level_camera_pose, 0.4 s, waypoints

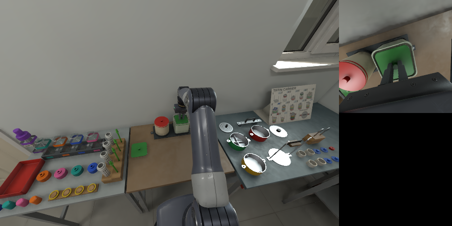R 89 640 657, 0 100 0, 98 0 18, 15. Base. Camera 769, 0 67 74, 100 0 0
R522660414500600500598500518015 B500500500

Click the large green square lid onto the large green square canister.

R522663414500600500598500519010
